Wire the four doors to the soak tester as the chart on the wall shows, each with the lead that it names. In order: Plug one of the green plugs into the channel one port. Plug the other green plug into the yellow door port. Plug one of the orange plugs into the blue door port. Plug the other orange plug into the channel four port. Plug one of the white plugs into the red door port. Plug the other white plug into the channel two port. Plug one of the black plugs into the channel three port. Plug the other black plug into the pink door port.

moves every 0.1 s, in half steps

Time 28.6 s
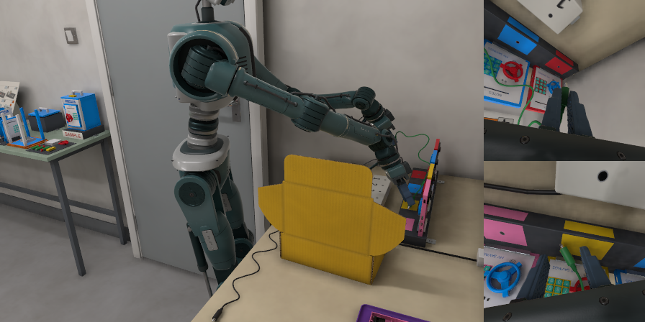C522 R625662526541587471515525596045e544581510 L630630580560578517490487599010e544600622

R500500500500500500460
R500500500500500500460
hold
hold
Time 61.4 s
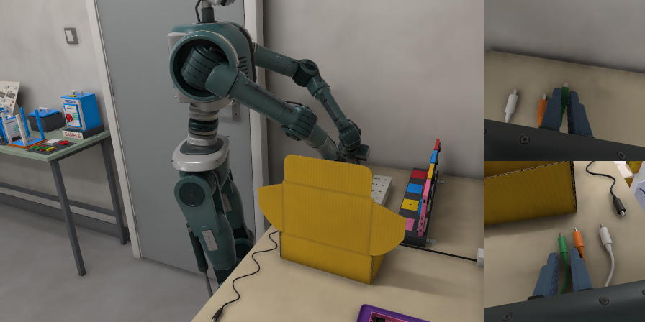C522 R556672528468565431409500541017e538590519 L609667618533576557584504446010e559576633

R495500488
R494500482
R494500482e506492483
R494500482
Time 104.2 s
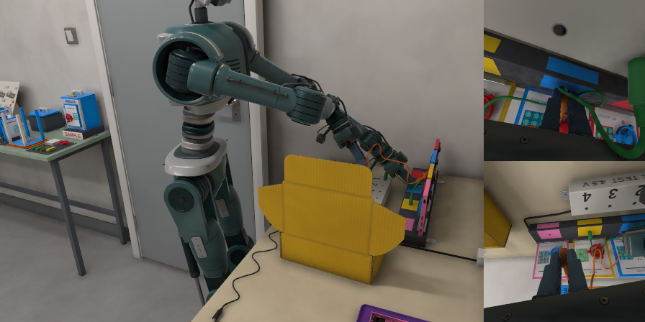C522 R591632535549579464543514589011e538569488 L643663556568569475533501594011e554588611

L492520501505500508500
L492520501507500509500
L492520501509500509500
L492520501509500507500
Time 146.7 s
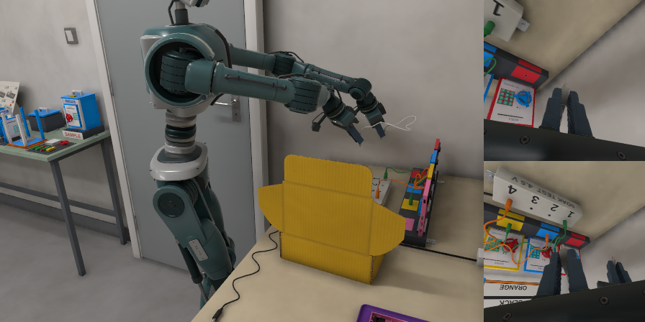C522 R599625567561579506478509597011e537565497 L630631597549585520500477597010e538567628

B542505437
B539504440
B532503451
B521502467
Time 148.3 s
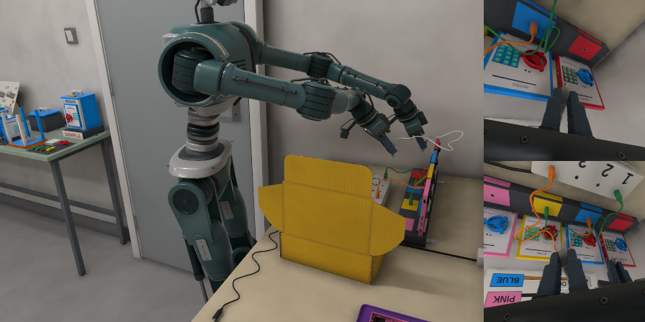C522 R615625544561579496495508600011e543565483 L651632568553584510515479596010e569567612

R499504536506502495500 L505534552480494484500
R498506544508502495500 L508546562474494482500
R501508548508502495500 L510562563472494485500
R502506546508502495500 L511570553475494488500
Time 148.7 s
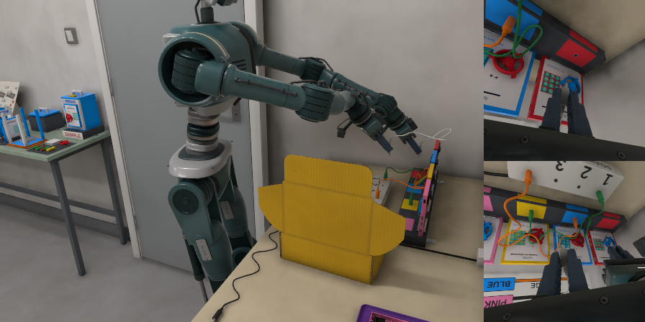C522 R615627553563577499497503600011e543567488 L653643580562578498510495599010e565573626

R501504536 L515570535483496494500
R502502524504500500500 L520560518491498495500
R503500514 L518546504
R501500508502500500500 L514532501
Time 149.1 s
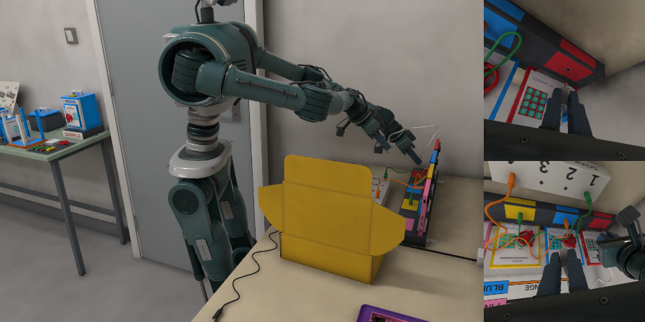C522 R615627557564577501497501600011e543569493 L657654583564576494508501600010e562580623

L508516499
R500500500
hold
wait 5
L500502500
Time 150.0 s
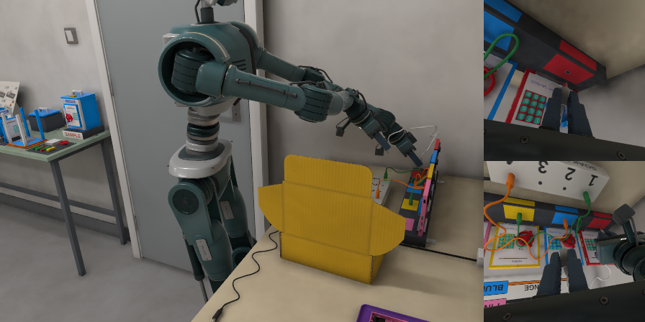C522 R615627558564577501497501600011e543569493 L657656583564576494508501600010e562581620

L500506500
L498510500498502500500
L498512500
L500512502
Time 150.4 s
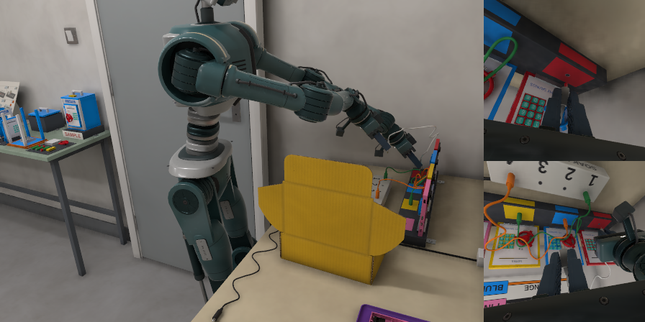C522 R615627558564577501497501600011e543569493 L657657584564576493509502600010e562582619

L500514500
L500514500
L500512500
L500508498
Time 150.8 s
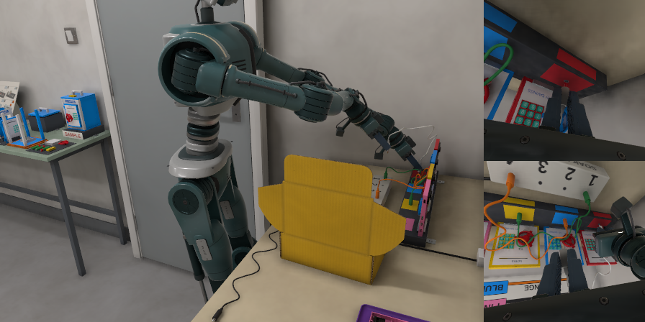C522 R615627558564577501498501600011e543569493 L657660583564576493509502600010e562583617

L500508500
L500510500
L498512500
L498514500
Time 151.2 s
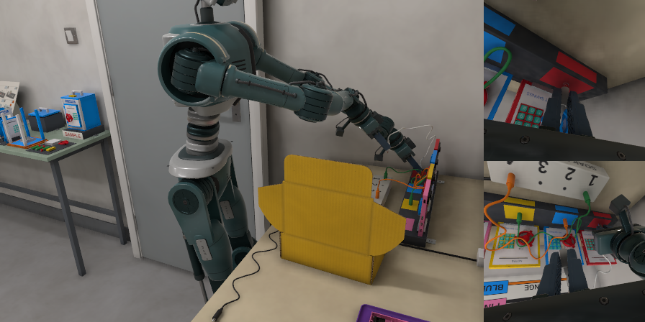C522 R615627557564577501498501600011e543569493 L657661583564576493509502600010e561584615

L498518500
L496520500
L494522503
L494526503
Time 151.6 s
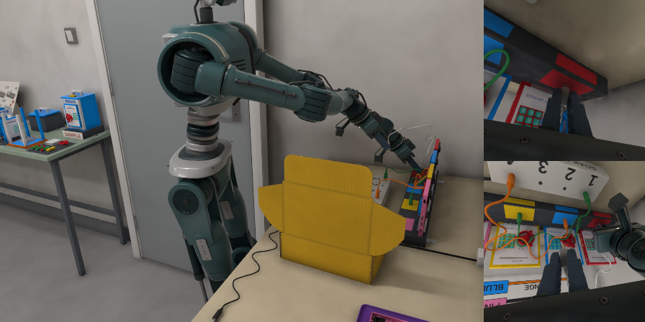C522 R615627557564577501498501600011e543569493 L658662583565575493509502600010e561585614

L492528501
L492522501
L492520503
hold
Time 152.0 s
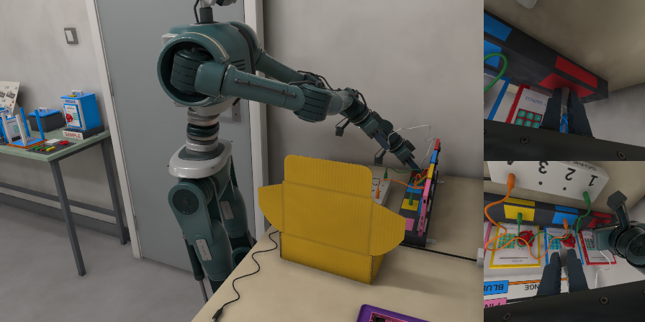C522 R615627557564577501498501600011e543569493 L658663583566575492509502600010e561586612

hold
L494514503
L494506503
L496502502
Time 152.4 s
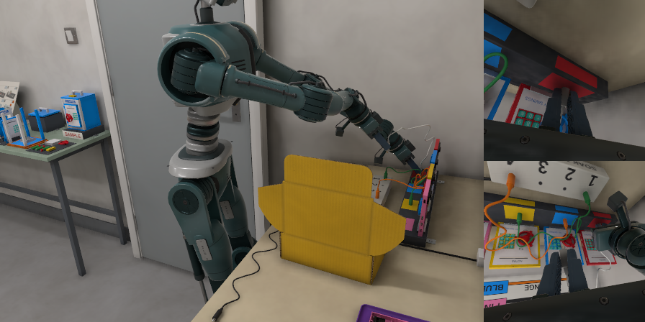C522 R615627557564577501497501600011e543569493 L658663583565575492509502600010e561585613

L496498500
L496496500
hold
hold
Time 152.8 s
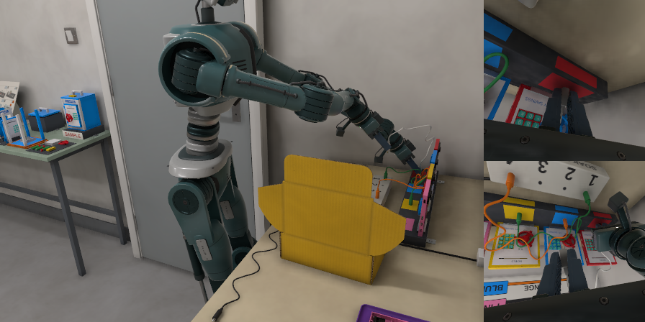C522 R615627558564577501497501600011e543569493 L657663583564576493509502600010e561585614

hold
hold
L498498500
Le492512503
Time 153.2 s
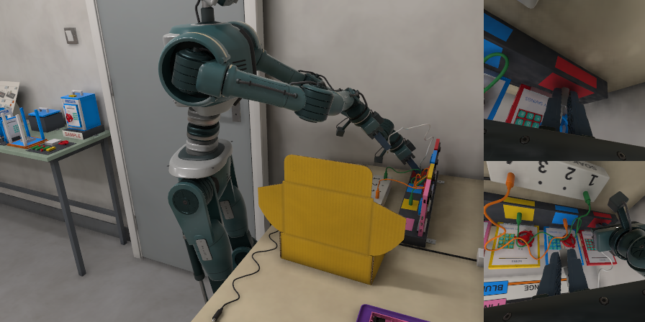C522 R615627558564577501497501600011e543569493 L657663583564576493509502600010e561585614

hold
Le490516501
L496500500
hold
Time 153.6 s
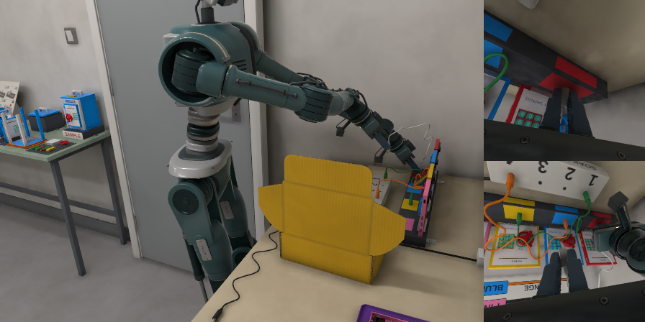C522 R615627558564577501497501600011e543569493 L657663583565576493509502600010e559588614

hold
L500500500500500500500
hold
hold
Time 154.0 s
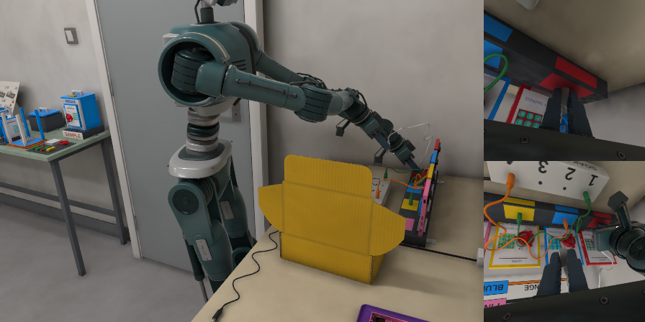C522 R615627557564577501498501600011e543569493 L657663583565576493509502600010e559588613

hold
L500500500500500500513
L498500500
L498500502500500502500
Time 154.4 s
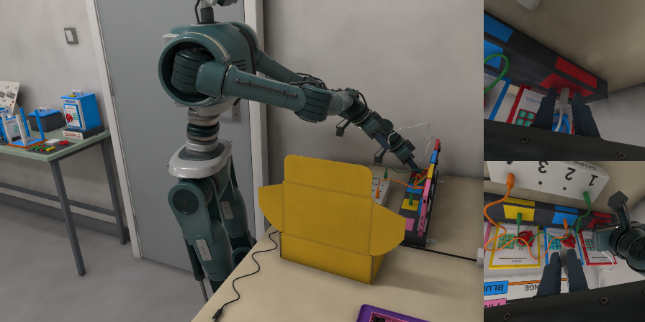C522 R615627557564577501497501600011e543569493 L657663583565576493509502600023e559588614

L498502502
hold
hold
hold
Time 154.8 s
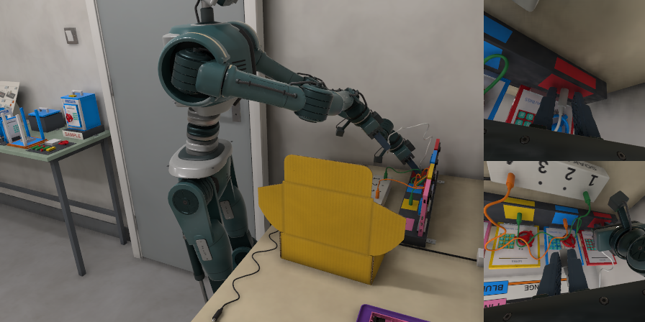C522 R615627558564577501497501600011e543569493 L657663583564576493509502600023e559588614

R492510505498500496500 L490490501
R483524510495500494500 L476472502
R470544519493500491500 L463452510502498500500
R462558528489500487500 L455440516506496503500
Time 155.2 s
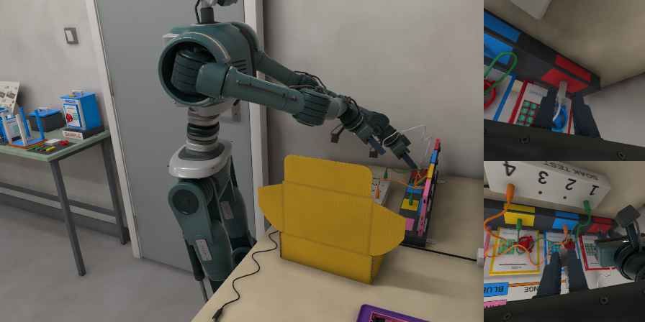C522 R611633560568574498498505600011e542572495 L651656585564577494508501600023e558588625

R472564539489500487500 L461448532517490508500
R488562545493502493500 L473468549530484515500
R505552530502502502500 L478486560533482525500
R516538502511502509500 L474494563531484531500
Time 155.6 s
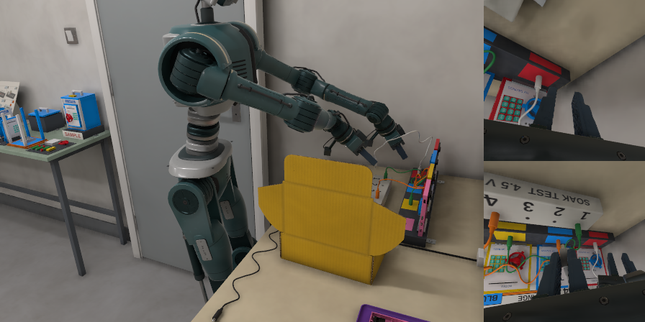C522 R609645567570571495499507600011e538580507 L645650595553583516499482598023e558584631

R524534480515500513500e499504490 L467500555523488532500
R526542473515498513500e501506490 L464500540517492529500
R524542482 L469500529510494521500
R519536492504500504500 L477500516505496514500
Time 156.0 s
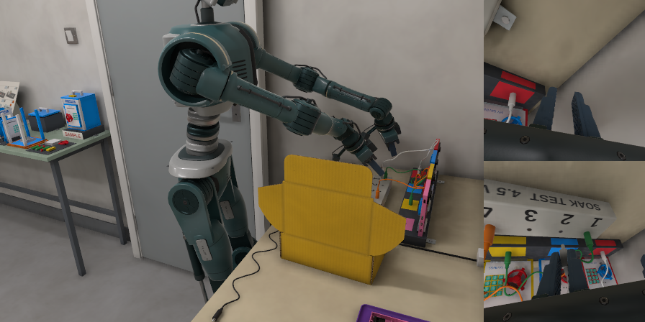C522 R614653563565576502498499600011e537582506 L639651603537588528498471596023e559582631

R512520499 L489498507
hold
L500500502
hold
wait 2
